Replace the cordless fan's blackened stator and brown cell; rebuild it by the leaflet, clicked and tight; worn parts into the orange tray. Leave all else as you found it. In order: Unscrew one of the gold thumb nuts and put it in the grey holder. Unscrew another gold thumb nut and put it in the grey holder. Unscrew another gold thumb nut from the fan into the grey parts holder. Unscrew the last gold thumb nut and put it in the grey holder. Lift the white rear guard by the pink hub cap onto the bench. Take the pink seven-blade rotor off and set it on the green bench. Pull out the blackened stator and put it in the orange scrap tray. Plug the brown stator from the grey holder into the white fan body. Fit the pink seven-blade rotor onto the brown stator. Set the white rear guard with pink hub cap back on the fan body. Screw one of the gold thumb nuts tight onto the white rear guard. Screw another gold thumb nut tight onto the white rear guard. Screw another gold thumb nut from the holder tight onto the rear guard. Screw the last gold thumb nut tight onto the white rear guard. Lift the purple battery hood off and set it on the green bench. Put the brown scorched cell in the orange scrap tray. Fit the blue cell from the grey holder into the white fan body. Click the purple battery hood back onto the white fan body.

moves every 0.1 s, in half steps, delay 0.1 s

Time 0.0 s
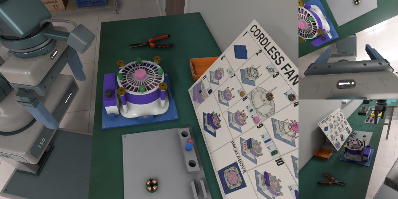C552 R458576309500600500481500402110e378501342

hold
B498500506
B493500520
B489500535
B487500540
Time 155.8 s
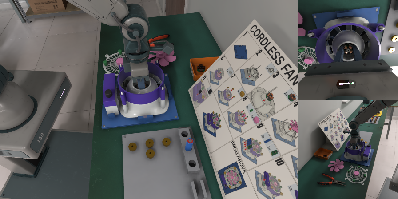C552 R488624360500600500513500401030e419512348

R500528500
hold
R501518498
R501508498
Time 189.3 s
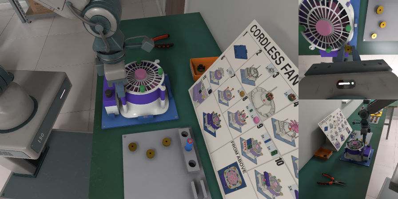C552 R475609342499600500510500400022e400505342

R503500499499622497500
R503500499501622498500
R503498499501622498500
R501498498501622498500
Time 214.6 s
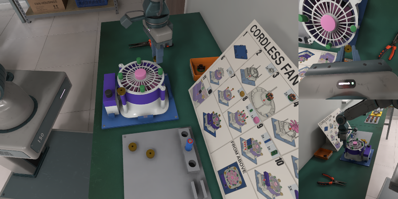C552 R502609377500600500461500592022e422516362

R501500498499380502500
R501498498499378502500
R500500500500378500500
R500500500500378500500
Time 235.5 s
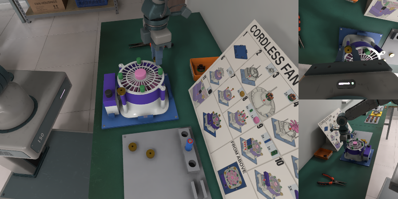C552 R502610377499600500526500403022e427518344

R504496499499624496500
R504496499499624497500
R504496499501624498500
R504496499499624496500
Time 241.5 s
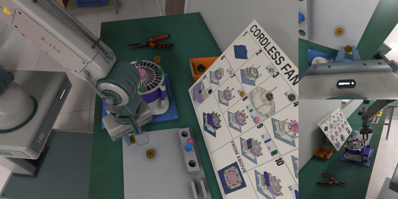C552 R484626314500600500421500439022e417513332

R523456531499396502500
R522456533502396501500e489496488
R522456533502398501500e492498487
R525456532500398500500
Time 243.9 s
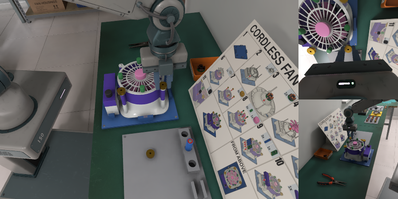C552 R506608346500600500600500503022e425518329

R503510499499624497500
R503508499499626497500
R503508499501626498500
R503508497501624498500
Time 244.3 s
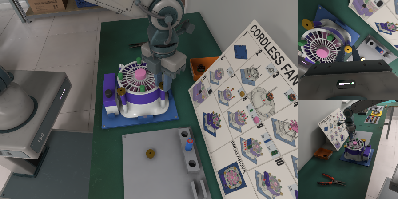C552 R506608346500600500565500424022e425517335

R503508497499624497500
R505508498499626497500
R505506498499626497500
R503506497499624497500
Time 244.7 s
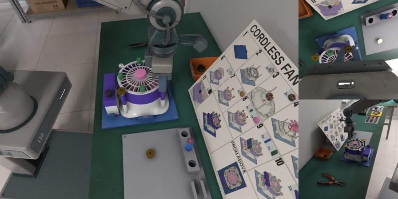C552 R506609346500600500481500402022e425516341

R503506497499624497500
R503506497499624497500
R504506495501626498500
R504506495501626498500
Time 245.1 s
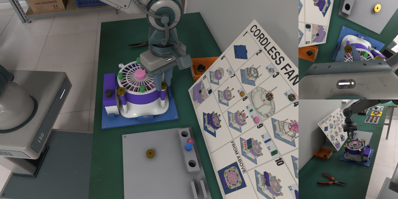C552 R506609346499600500412500453022e425516346

R504506495499624497500
R503504497499624497500
R501504496499626497500
R501504496499626497500
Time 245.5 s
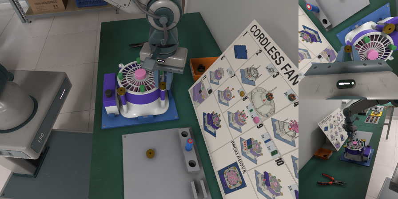C552 R506609346499600501408499539022e425516351

R501504496499624497500
R501504496499616497500
R501504496498576499500e500500511
hold
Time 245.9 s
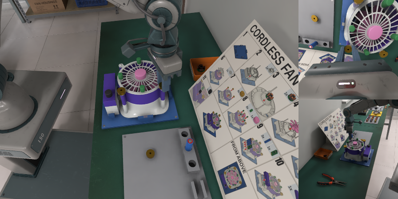C552 R506609346500600501471499596022e425517357

hold
R501504498500502500500
hold
hold
R501502498498452499510
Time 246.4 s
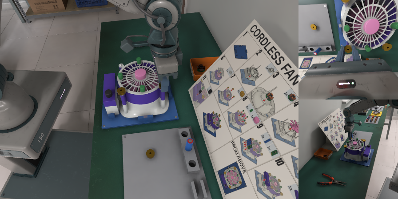C552 R506609346500600500483500599022e425517356

R501502498498404499509
R501500498500382500500
R499498497499378502500
R499498497499378502500
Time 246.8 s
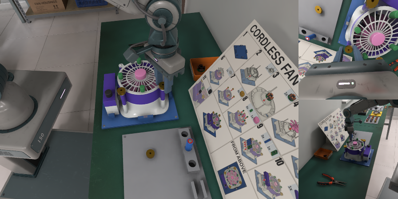C552 R506609346500600500434500575031e425516353

R500500500499378502500
R500500500500378500500
R500500500500378500500
R500500500499380502500
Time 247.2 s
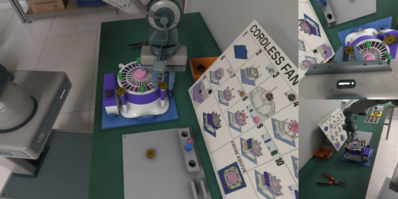C552 R506609346500600500400500494031e425516348

R500502500499380502500
R500502500499378502500
R498500499499378502500
R500500500499378502500
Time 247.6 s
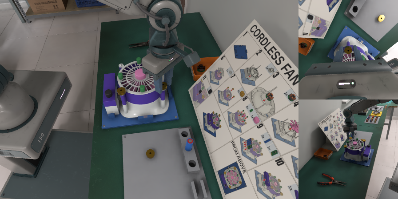C552 R506609346500600500441500419031e425516343

R500502500501378503500
R500502500501378503500
R501500498499378502500
R500500500500378500500e500506468
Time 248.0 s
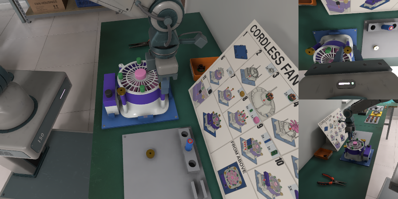C552 R506609346500600500527500404031e425516338

R500502500500380500500
R498502499499380502500
R500500500499378502500
R500500500499378502500
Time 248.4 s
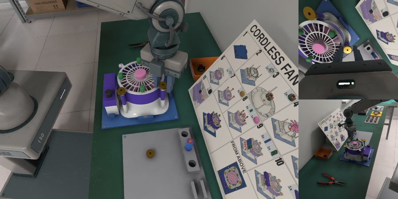C552 R506609346500600500592500460031e425518332

R500502500501378503500
R499502502501378503500
R501502498500388500500
R498500499500428500500
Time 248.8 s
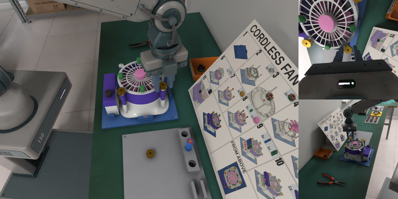C552 R506609346500600500588500547031e426519326

R500500500500480500469
R500500500500546500500
R500500500501596498500
R500498500501618498500
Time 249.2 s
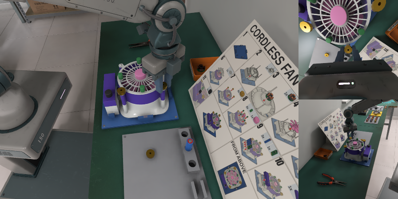C552 R506609346500600500579500562023e426520325

R500498500501622498500
R502498501499622497500
R502498501499622497500
R504496501499622497500
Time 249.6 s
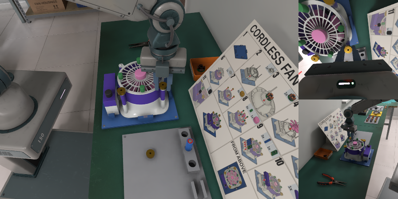C552 R506610346500600500598501479023e426518331

R504496499499622497500
R504496499499622497500
R504496499499622496500
R507496498499622496500
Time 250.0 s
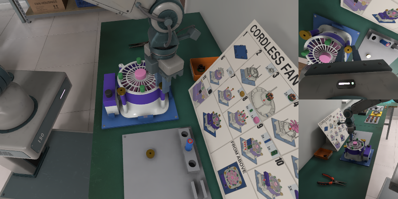C552 R505610346499600500545501411023e425517337

R507496498499622497500e500496519
R507494498499622497500
R505494498499622497500
R505494498499622497500
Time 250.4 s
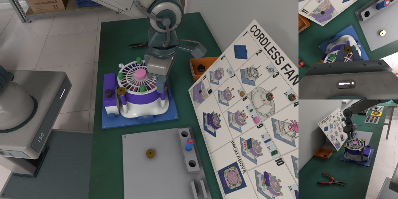C552 R506610346499600500458500409023e425516342

R503494497499622497500
R503494497499622497500
R503494497499622497500
R503494497499622497500
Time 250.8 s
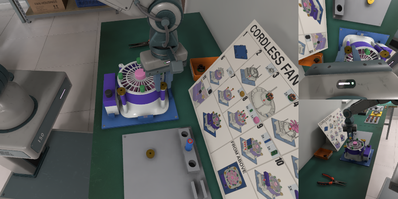C552 R506610346499600501403499475022e425516347

R503492497499622497500
R503492497499622497500
R503492497499622497500
R503492497499622497500
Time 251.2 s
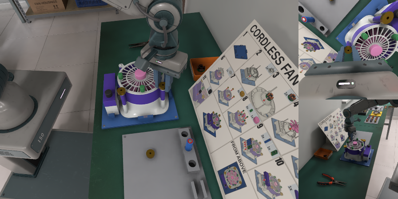C552 R506610346499600501420499560022e425516352

R501492496499612497500
R501492496499572497500
hold
hold
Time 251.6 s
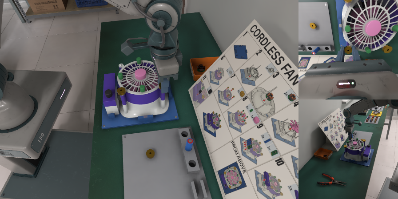C552 R506610346500600501482499598022e425517357

R501492498498500499500
hold
hold
R501492498498450499510
R501492498498400499509
